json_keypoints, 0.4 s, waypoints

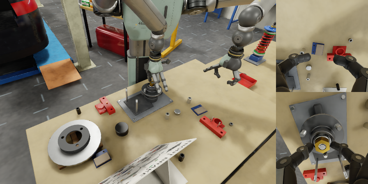R 269 -5 135, 0 -1 -100, 94 34 0, 36, tips 0 -28 145, 23 103 129, 0 26 146, -23 103 129. L 374 342 194, 0 2 -100, 92 40 1, 42, tips 0 31 129, 23 -103 129, 0 -29 131, -23 -103 129. Base. Camera 968 -192 707, -73 11 -67, 14 99 1
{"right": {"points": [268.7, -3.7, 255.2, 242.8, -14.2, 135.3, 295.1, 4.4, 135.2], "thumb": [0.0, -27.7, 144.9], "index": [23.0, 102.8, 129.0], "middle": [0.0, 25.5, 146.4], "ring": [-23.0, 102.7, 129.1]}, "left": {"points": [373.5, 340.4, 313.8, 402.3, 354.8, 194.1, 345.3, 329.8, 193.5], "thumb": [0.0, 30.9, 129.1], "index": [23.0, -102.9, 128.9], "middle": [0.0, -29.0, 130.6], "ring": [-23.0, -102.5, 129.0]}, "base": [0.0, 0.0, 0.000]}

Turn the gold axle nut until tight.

{"right": {"points": [269.7, -3.7, 254.8, 255.0, -11.2, 134.8, 285.2, 1.1, 134.8], "thumb": [0.0, -21.4, 144.9], "index": [23.0, 102.2, 129.0], "middle": [0.0, 19.2, 145.8], "ring": [-23.0, 102.8, 129.3]}, "left": {"points": [373.7, 340.2, 313.8, 402.4, 354.5, 194.1, 345.6, 329.6, 193.6], "thumb": [0.0, 30.7, 129.3], "index": [23.0, -102.8, 129.0], "middle": [0.0, -29.1, 130.5], "ring": [-23.0, -102.5, 128.9]}}
